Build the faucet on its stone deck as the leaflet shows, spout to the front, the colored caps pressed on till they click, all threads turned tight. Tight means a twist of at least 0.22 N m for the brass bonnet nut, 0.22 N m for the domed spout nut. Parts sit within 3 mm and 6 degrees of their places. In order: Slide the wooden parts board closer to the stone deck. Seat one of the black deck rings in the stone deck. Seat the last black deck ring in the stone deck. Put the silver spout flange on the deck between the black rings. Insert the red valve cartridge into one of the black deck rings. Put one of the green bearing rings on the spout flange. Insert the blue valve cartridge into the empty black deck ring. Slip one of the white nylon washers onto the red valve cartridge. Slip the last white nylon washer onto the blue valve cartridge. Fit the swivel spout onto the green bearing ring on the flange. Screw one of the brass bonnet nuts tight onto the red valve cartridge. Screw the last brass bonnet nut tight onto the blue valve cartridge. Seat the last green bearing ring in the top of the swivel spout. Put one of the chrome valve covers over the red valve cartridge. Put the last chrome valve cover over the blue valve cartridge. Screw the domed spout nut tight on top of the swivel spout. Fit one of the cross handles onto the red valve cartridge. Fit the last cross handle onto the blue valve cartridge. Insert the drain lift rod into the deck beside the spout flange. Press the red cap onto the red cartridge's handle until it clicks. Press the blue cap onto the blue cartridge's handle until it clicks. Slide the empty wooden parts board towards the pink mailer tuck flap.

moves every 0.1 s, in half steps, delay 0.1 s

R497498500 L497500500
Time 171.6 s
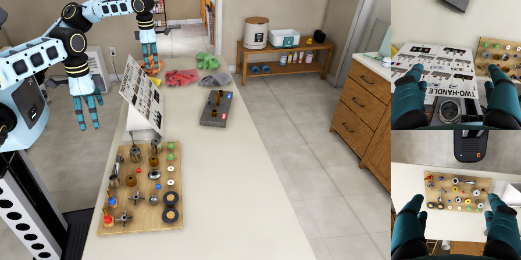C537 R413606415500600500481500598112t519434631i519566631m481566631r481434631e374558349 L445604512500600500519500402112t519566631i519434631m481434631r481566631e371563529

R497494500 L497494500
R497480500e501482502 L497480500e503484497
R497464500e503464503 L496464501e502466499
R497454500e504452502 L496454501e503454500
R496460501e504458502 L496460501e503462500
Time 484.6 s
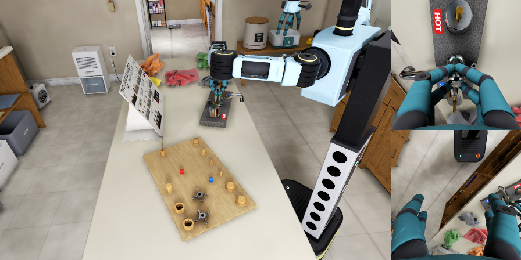C537 R608599584500600500430500429112t519434631i519566631m481566631r481434631e684550589 L519661545500600501404500530000t520506630i519491630m481488630r481512631e517594469

L500498500498654501500e501502504
L500498500500646500500
L500496500500608500500
L501494502
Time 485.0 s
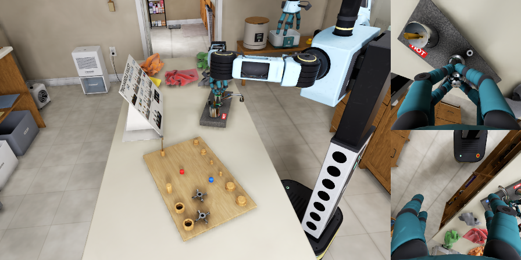C537 R608599584500600500430500429112t519434631i519566631m481566631r481434631e684550589 L518661545501600500448500585000t520506630i519491630m481488630r481512631e517594469

L503492500500526503500
hold
hold
hold
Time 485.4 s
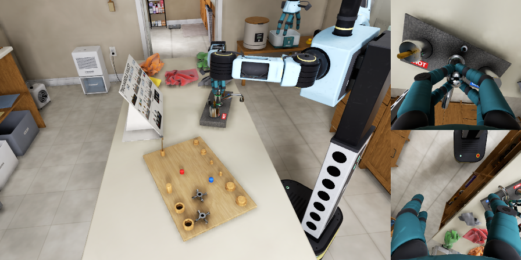C537 R608599584500600500430500429112t519434631i519566631m481566631r481434631e684550589 L518661545501600500482500598000t520506630i519491630m481488630r481513631e517594470

L502494499501498502500
L502494499501494502500t499500499i500505497m500507497r500493497
L502494499500486500500t499509500i500496500m500498499r500502499
L502496499500472500500t499514501i500489501m500492501r500508500e501494504
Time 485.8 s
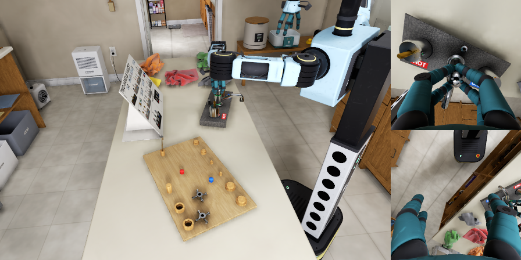C537 R608599584500600500430500429112t519434631i519566631m481566631r481434631e684550589 L518661545500600500482500598000t520506630i519491630m481488630r481513631e517594469

L500496500500436500500t499514501i500488501m500491500r500508500
L502500499500398500500t499512501i500488501m500492501r500508501
L500502497500368500500t499504500i500495500m500496500r500504500e501496504
L500502497500354500500i500499500m500499500r500501500
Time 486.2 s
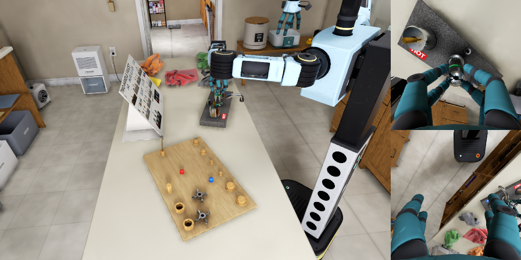C537 R608599584500600500430500429112t519434631i519566631m481566631r481434631e684550589 L518660545500600500455500590025t519521631i519480631m481480631r481520631e517593469

L500500497498348501500t500498500
L500500497500348500500m500501500
L500500497500348500500e501494504
L500500497500348500500
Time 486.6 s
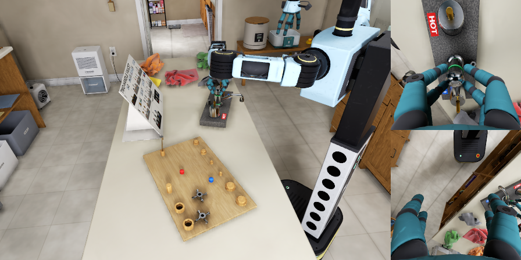C537 R608599584500600500430500429112t519434631i519566631m481566631r481434631e684551589 L518661545500600500405500530027t519521631i519479631m481478631r481522631e517593469

L502500499500346500500
L503500497500346500500
L503500497500346500500e501496504
L502498499500348500500
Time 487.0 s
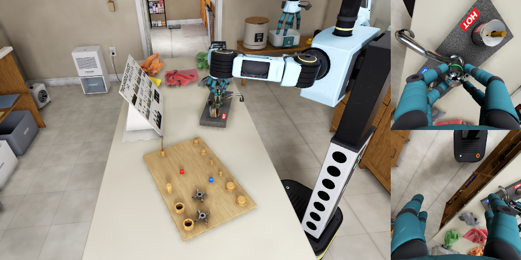C537 R608599584500600500430500429112t519434631i519566631m481566631r481434631e684551589 L518661545500600500419500441026t519521631i519479631m481479631r481522631e517593470

L502498499500348500500
L502498499500348500500
L500498497500346500500e501496504
L500498497500346500500
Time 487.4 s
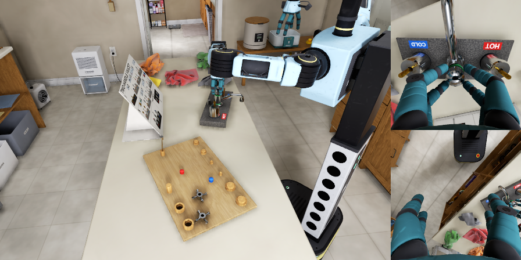C537 R608599584500600500430500429112t519434631i519566631m481566631r481434631e684551589 L518661545500600500479500402026t519521631i519479631m481479631r481522631e517592470

L500498497501346502500
L502500499501348502500e501494504
L502500499501348502500
L502498499503348500500
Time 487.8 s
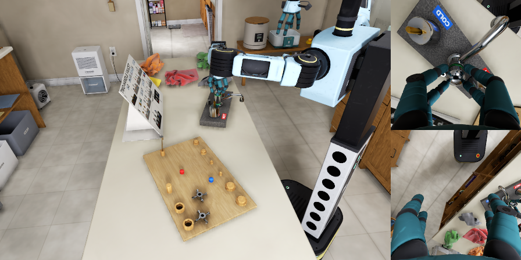C537 R608599584500600500430500429112t519434631i519566631m481566631r481434631e684551589 L518661545500600499566500425026t519521631i519479631m481479631r481522631e517592470

L500498497502348499500e500496500
L500498497500348500500
L500498497500346500500
L502500499500346500500t500495500i500505500m500505500r500495500e501494502
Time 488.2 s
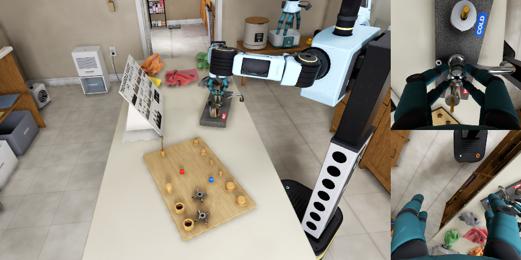C537 R608599584500600500430500429112t519434631i519566631m481566631r481434631e684550589 L518661545500600500599500488026t519521631i519479631m481479631r481522631e517591470

L502500499500346500500
L502500499500356500500t500495500i500505500
L503498497500396500500t500495500i500505500m500505500r500495500
L502498499500444500500t500495500i500505500m500505500r500501500
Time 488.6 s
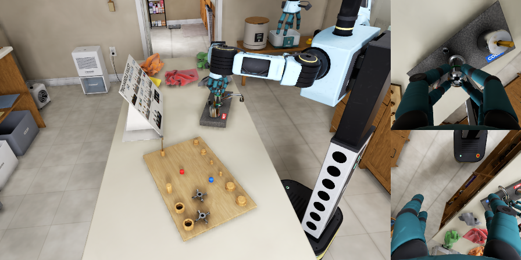C537 R608599584500600500430500429112t519434631i519566631m481566631r481434631e684550589 L518661545500600500570500572016t519516631i519484631m481484631r481517631e518590470

L502498499500488500500t500498500i500505500
L500500497500518500500t500501500i500505500m500505500e501498504
L500500497501562502500i500505500m500500499
L500500497501602502500i500505500m500499500
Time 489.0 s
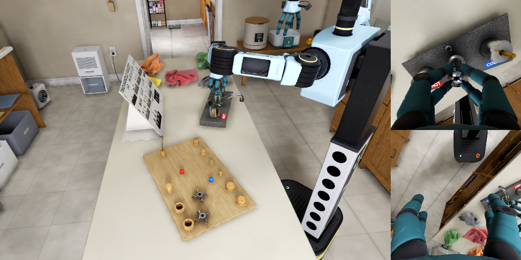C537 R608599584500600500430500429112t519434631i519566631m481566631r481434631e684550589 L518661545500600500563500578010t519515631i519489631m481488631r481518631e518590470

L502498499500632500500t500497499i500502499m500502499r500497499e501500504
L504498499500646500500t500493498i500507497m500508498r500492498
L503498497500652500500t500491497i500512494m500513495r500487496
L503498497500652500500t500492497i500512494m500513495r500487496
